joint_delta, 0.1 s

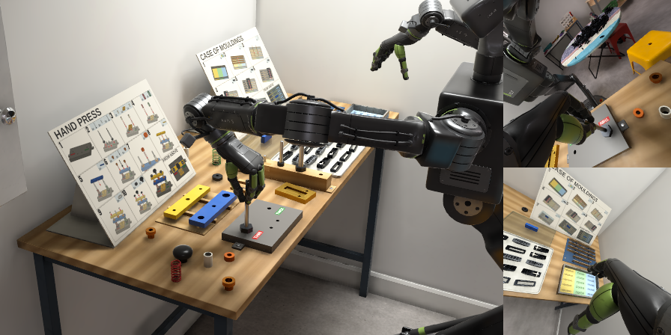R joints 94 99 -64 130 -100 90 -130, 342 -417 232, 0 0 -100, 94 -35 0, 96, tips 15 -12 123, 21 106 124, 4 106 125, -13 107 122, -28 104 102. L joints 104 37 -118 59 126 -116 -160, 466 326 114, -6 -6 -100, 100 1 -6, 0, tips 19 -41 123, 22 -56 126, 4 -52 124, -12 -48 122, -28 -50 109. Torso joints 342. Base. Camera -113 1522 828, 39 -81 -43, -90 -44 2

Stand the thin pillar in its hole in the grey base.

R500500500500500499499500 L501498499502500501503501t501503500i500498500m500498500r500497500l500497500 B500500500
